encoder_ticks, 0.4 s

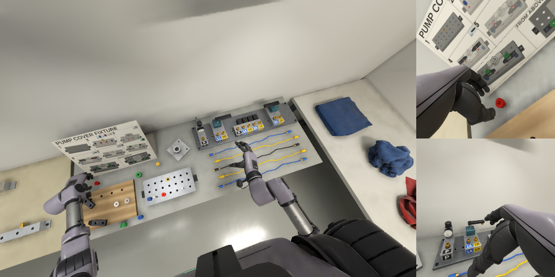R joints -40 17 136 163 34 -108, 342 -197 1090, 57 32 -75, 75 -57 33, 96, tips 15 -12 123, 26 105 124, 5 106 125, -16 106 122, -40 102 103. L joints 10 36 57 42 -35 -27, 468 621 921, 0 20 -98, -100 1 0, 36, tips 15 -21 124, 23 -72 125, 5 -72 125, -11 -40 66, -27 -38 60. Torso joints 678. Base. Camera 213 -17 1765, 35 -11 -93, -30 -95 0
1591,2238,3600,3897,2430,816,96,15,-12,123,26,105,124,5,106,125,-16,106,122,-40,102,103,2164,2458,2697,2532,1649,1737,36,15,-21,124,23,-72,125,5,-72,125,-11,-40,66,-27,-38,60,678,0,0,2048

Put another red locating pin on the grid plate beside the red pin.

1591,2239,3600,3898,2430,816,96,15,-12,123,26,105,124,5,106,125,-16,106,122,-40,102,103,2168,2453,2690,2526,1654,1732,36,15,-21,124,23,-72,125,5,-73,125,-11,-40,66,-27,-38,59,678,0,0,2048
